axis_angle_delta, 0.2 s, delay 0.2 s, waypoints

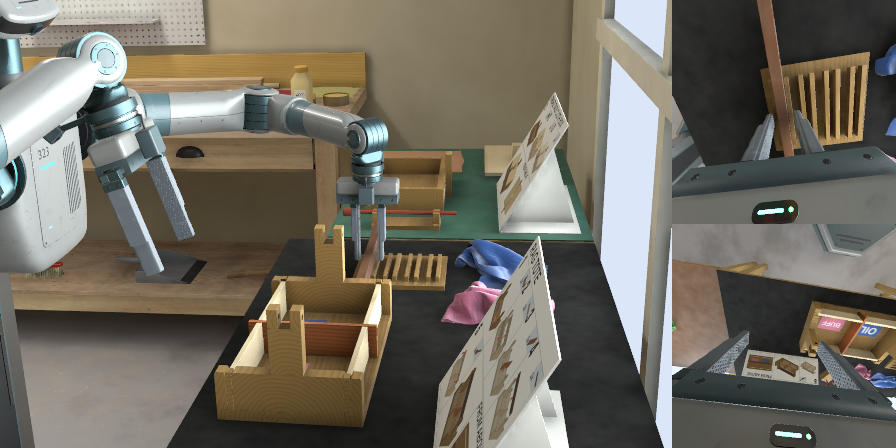R 461 -400 1146, 31 0 -95, 0 100 0, 128. L 645 348 866, 0 0 -100, 100 0 0, 38. Base. Camera 865 -1544 1559, -14 94 -31, 99 14 -3

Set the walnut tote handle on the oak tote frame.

right position: 0.0 0.0 0.0; rotation: 0.03 0.83 -0.55 0.4
left position: 0.0 0.0 -0.3; rotation: 0.30 -0.95 -0.03 0.3
base: 0.0 0.0 0.0
